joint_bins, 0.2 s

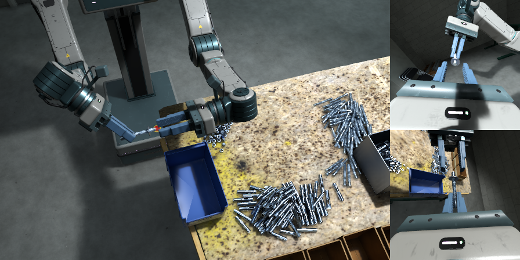R joints 62 -6 81 33 -98 101, 787 -60 1278, 52 61 -59, 77 -4 64, 8. L joints 66 -1 51 86 -91 89, 789 23 1282, 0 -100 -7, -88 3 -47, 38. Torso joints 800. Camera 1210 -16 1999, -48 14 -87, 27 96 0

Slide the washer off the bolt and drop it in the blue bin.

128 128 128 128 128 128 0 128 125 128 125 130 128 89 128
